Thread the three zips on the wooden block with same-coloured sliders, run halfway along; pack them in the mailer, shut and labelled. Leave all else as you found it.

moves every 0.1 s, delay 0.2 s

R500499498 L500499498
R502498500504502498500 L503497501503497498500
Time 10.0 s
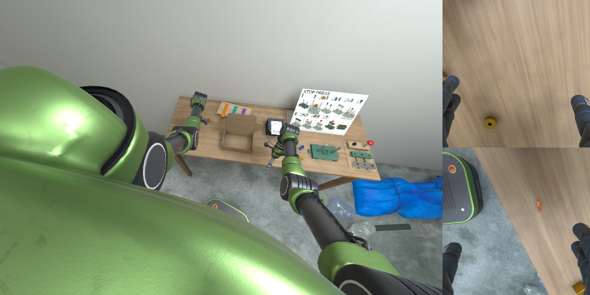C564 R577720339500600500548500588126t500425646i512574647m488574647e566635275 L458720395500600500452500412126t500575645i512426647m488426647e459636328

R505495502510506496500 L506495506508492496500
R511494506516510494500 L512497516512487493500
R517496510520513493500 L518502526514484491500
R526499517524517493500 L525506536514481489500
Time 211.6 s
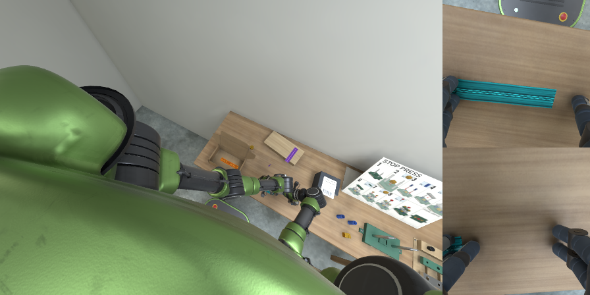C564 R596741282504600498589495455085t500448645i512550647m488551647e550654220 L561741299500600500411500545126t500576645i512425646m488425646e505639281

R493501502
R493501502
R494501502
R495501501
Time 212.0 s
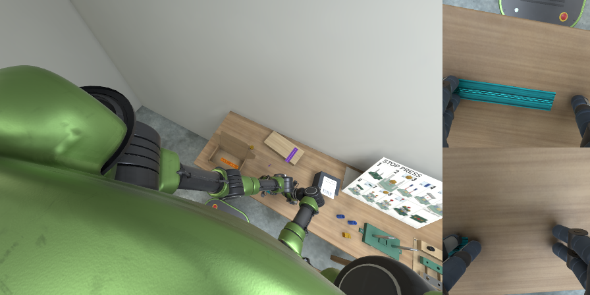C564 R594740283504600498589495455084t500449645i512550647m488551647e550654219 L561741299500600500411500545126t500575645i512425646m488425646e505640281

R498501500t500496501
R502501497
R504500496t500495500 Li500504502
R505501496 Lm500504502
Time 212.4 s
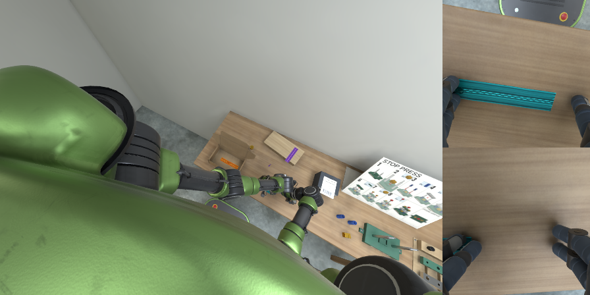C564 R593740283504600498589496455084t500449646i512550647m488551647e549654219 L561741299500600500411500545126t500575645i512426646m488426646e504640281

R505500496 L496501500t500499501
R505498496 L496497500
R506495496t500501500 L494493501
R507493496t500502500 L491489502
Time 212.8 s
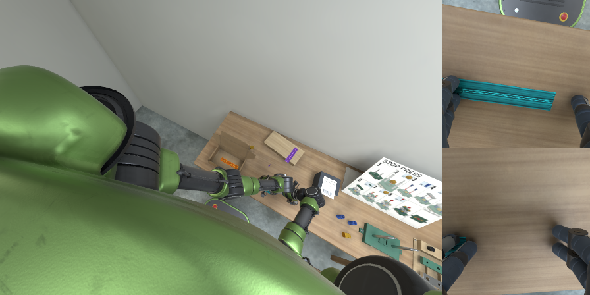C564 R595740282504600498589496455089t500444645i512550647m488551647e550654219 L561741299500600500411500545126t500575646i512426647m488425647e504640281

R507492495t500503500 L486486505t500501500
R508492495 L479485509i500498499m500499499
R507493495 L478488509t500501499m500497498
Rt500501500 L484493506
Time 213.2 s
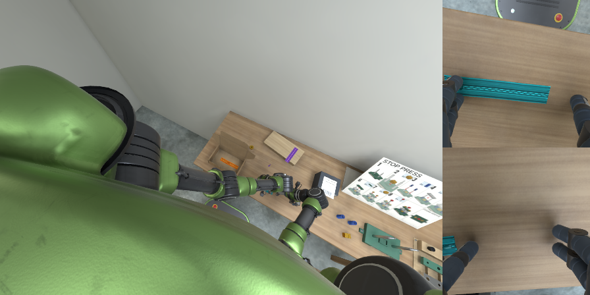C564 R597739280504600498589495455087t500446645i512550647m488551647e549654219 L558738300498600501411498545126t500575646i512429648m488429648e500642280

Li500498499
Lm500499500
hold
hold
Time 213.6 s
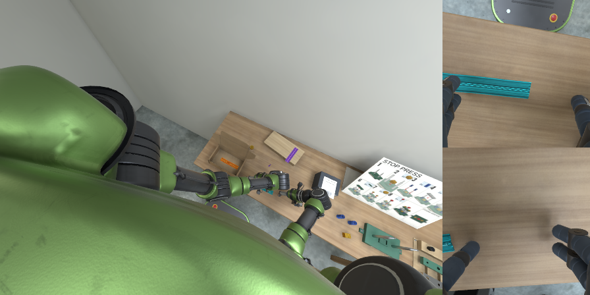C564 R599737280504600498589495455086t500447645i512550647m488551647e550654219 L554735302498600501411498545126t500575645i512427647m488426646e493646280

R502498498502493498500t500496500i500505499m500505499 L495498501501493497500t500495500i500504500m500505500
R505497496504485496500t500488500i500514499m500513499 L491497502502485494500t500487500i500512500m500512500
R506497496505478495500t500480500i500517500m500517500 L489496501502478492500
R504497497505473494500t500481500i500519500m500518500 L491496499502474491500t500488500i500511500m500511500
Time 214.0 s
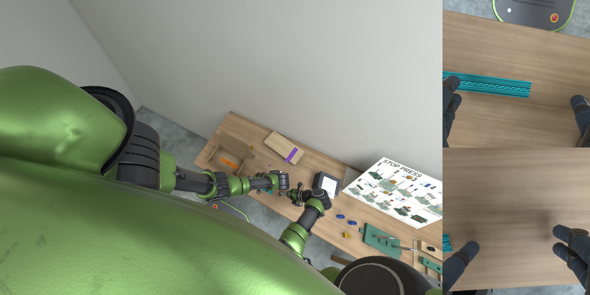C564 R599737279505600499591495458089t500446645i512552647m488552647e549654219 L553735303499600501409499541126t500573645i512428647m488429647e491646280

R502497499504468493500t500488500m500513500 L494497497501469490500t500488500i500510500m500511500
R500497500503464492500i500507500 L496497495500464490500t500490500i500511500m500511500
R498496501501460492500i500502500 L497497493498460490500t500496500i500503500m500502500
R496496501499458492500 L497496492497458490500t500498500i500501500m500501500
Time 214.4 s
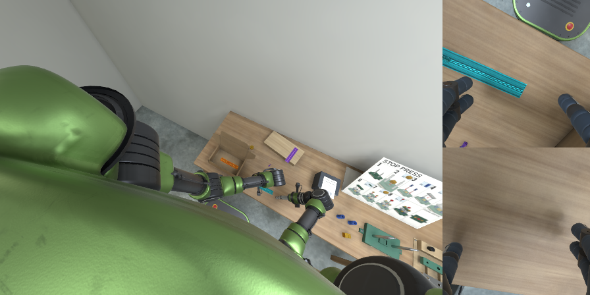C564 R602736279512599507599489488126t500425646i512573647m488573646e549654219 L551734302509599505401508511097t500557646i512443647m488443647e484649280

R496496500498457492500 L498495492495458491500t500497500i500501500m500501500
R496496499496457492500 L498495493494457492500t500490500i500507500m500508500
R498496498495457493500 L498494494493457492500t500499500i500500499m500500499
R499497498494457493500 L497494495493457493500t500493500i500506500m500506500
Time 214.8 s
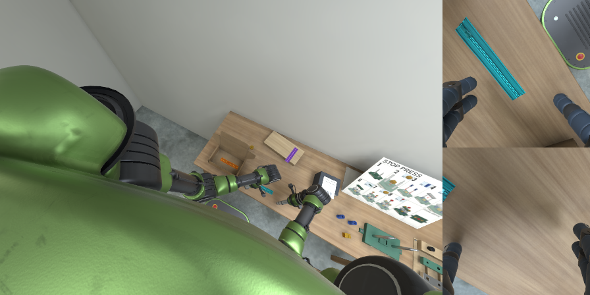C564 R601735279516598514591480536126t500425646i512574647m488574647e549654219 L551733300517598508409519464089t500553646i512446647m488446647e478651280

R500498498493457494500 L497494496492457494500t500504500i500499500m500499500
R501499497493458494500 L498494498491457495500
R502500496492458495500 L498495499491457496500i500499500
R503501496492458495500 L498496501491458496500
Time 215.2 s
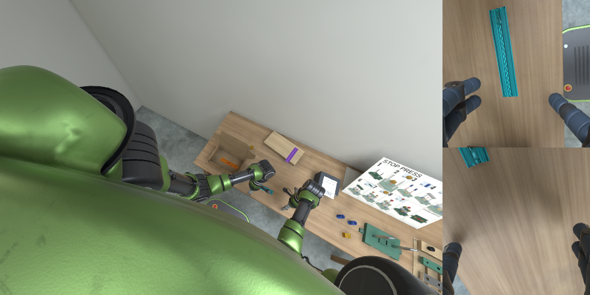C564 R601734279516598515561478576126t500425646i512574647m488574647e550654219 L550731298520597509440520423081t500549646i512450647m488450647e471653279

R503503496492457496500 L498498502491458497500
R504504496492457496500 L499499503490457498500
R504505496492457496500 L501500503490457499500
R505505496491457497500 L502502504491457500500
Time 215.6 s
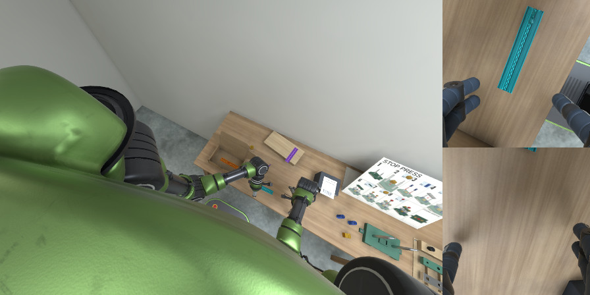C564 R602735277514598514515484597126t500425646i512574647m488574647e550654219 L550730299520598509485512402085t500552646i512449647m488449647e465654278

R505506496491457498500 L503504505491457501500
R505507497491457499500 L504506505492457502500
R504508497492458499500 L506507505492458503500
R504508498492459500500 L508508504493460505500
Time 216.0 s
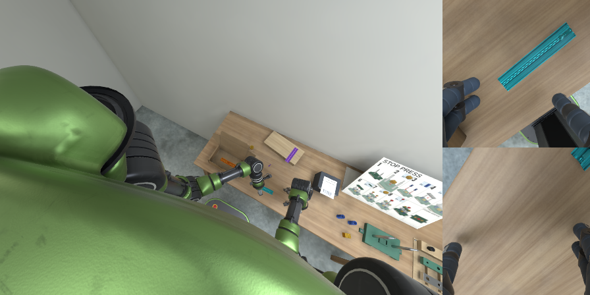C564 R604737276511599511472493596126t500425646i512574647m488574647e549654217 L551731300516599507529503404085t500552646i512449647m488449647e462654277

R502507498493463501500 L508507502494463505500
R500506499493467502500 L509506501495467506500
R497504501494472503500 L509504499496472506500
R496503502494476503500 L508503498497476507500
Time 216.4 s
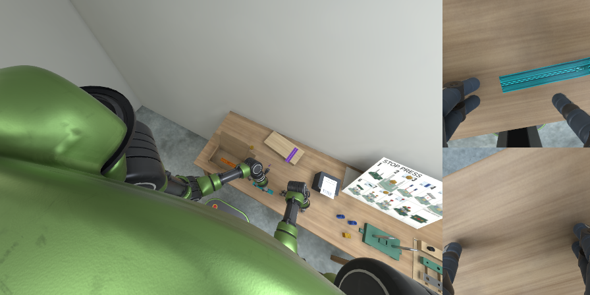C564 R606740276506600505427501569126t500425646i512574647m488574647e548654216 L554734302506600504573498432085t500552646i512449647m488449647e462654277

R496501502496484503500 L506501498498484505500
hold
hold
hold
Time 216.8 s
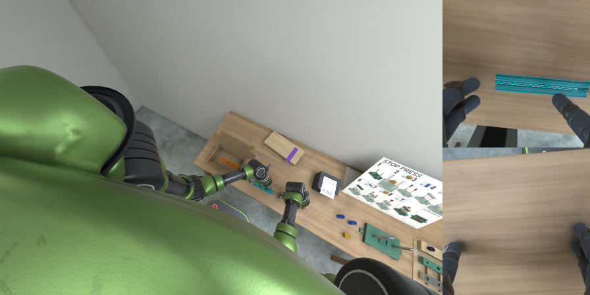C564 R605741276501600500412501548126t500425646i512574647m488574647e548654215 L556735302499600501588502453085t500552646i512449647m488449647e465654278

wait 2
Rt500495498i500504498m500505498
Rt500486492i500514493m500514493
Rt500477485i500523486m500523486
Rt500477483i500524484m500524484
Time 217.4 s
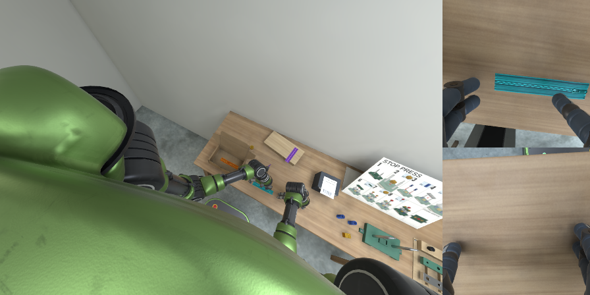C564 R604741276501600499412501547126t500423645i512576646m488576646e548654215 L556735302498600501588502453085t500552646i512449647m488449647e465654278

Rt500484487i500517487
hold
hold
Rt500497498
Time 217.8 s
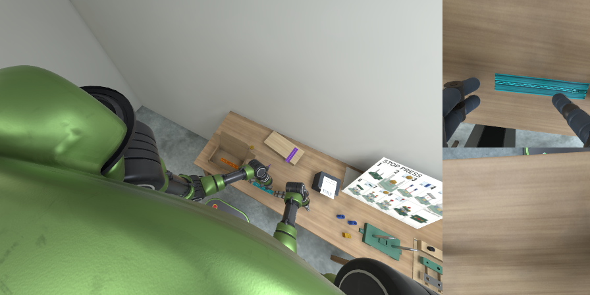C564 R604741276501600499412501547126t500400629i512600631m488600631e548654215 L556735302498600501588502453085t500552646i512449647m488449647e465654278

R499500500 L500500499
R492503503 L505503496
R486506506 L511505493500501500500
R486508506 L516507491
R491509503 L517508491500502500500
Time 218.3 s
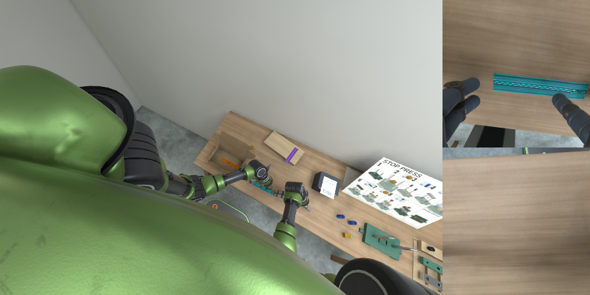C564 R603742277501600499412501547126t500397627i512601629m488602629e548654215 L557735301499600501588502453085t500552646i512449647m488449647e465654278

R496508501 L516506492
R498507500 L512504492
R499506499 L507502495
R499505499 L503501497
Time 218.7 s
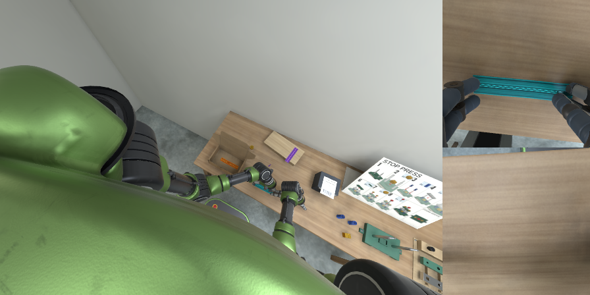C564 R600745278501600499412501547126t500397627i512601629m488602629e549654216 L563738298498600501587502452085t500552646i512449647m488449647e471653279

R499505499
hold
hold
hold
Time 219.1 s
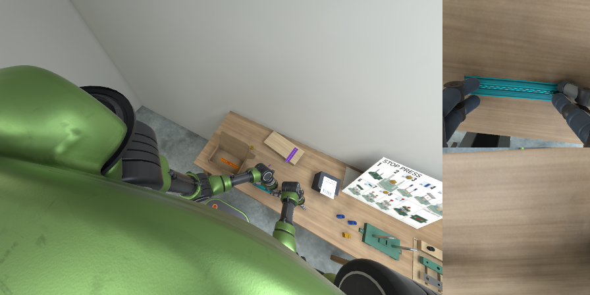C564 R601746278500600500412500547126t500397627i512602629m488603628e549654217 L565738298498600501588502452085t500551646i512449647m488449647e473652280

L500501500
Ri500501499m500498501 L500503499t500502500
L501504499
hold
L500503499
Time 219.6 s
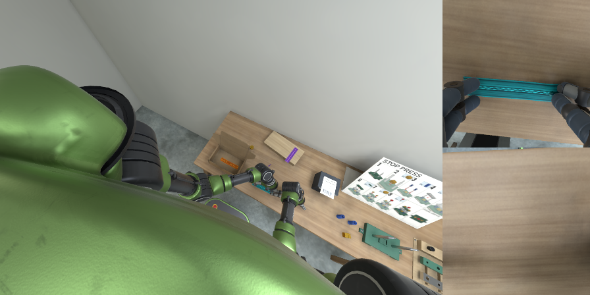C564 R601746278499600500412499547126t500397627i512602629m488603628e549654217 L565739298498600501588502452085t500551646i512449647m488449647e474652280

Rt500501500
L498502500t500504500
L496502502
L492501503t500505499
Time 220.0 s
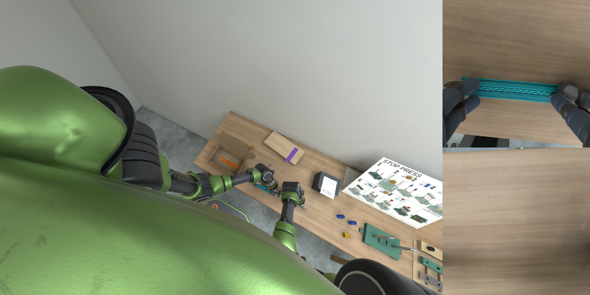C564 R601746279499600501412499547126t500397626i512602629m488602629e549654217 L565739298499600500588501452083t500550646i512449647m488449647e474652280

L489501505
R498503499499501498500t500498498i500502499 L486500506
Rt500497497 L485500507
L485500507
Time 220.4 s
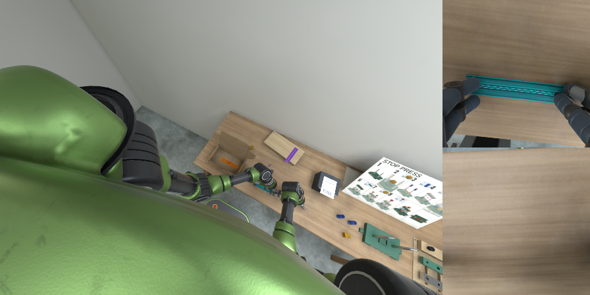C564 R601746279500600501411500546126t500399628i512602629m488602629e549654217 L563740299499600500587501452088t500555645i512449647m488449647e472652280

Rt500496497i500498501 L485500508t500497501
R499503498 L486500508t500496501
Rt500497497 L485500507t500495501
Rt500501500 L486499507
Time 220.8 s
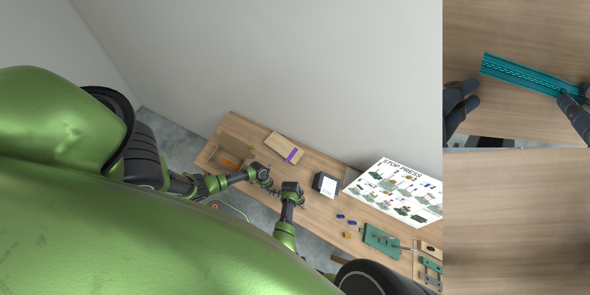C564 R601746279500600501412500547126t500398628i512604628m488602629e549654217 L559740301499600501587501452090t500557645i512449647m488449647e469653280

Rt500501501 L487499507
L490500505
Rt500499499 L495500502
L499498500
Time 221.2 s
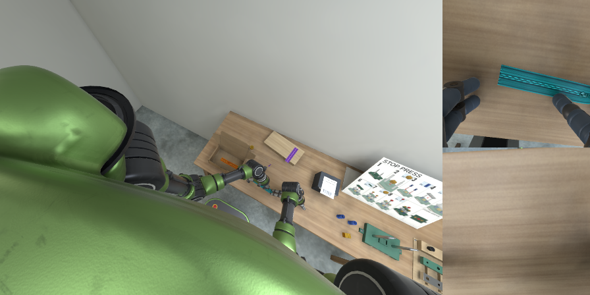C564 R601746278500600501412499547126t500398627i512602629m488602629e549654216 L554740304499600501587501452086t500552646i512449647m488449647e465654279

Rm500500499 L501496499
R499497498m500500499 L499492500
R501492498m500500499 L494488502
R508487494m500501499 L487485506
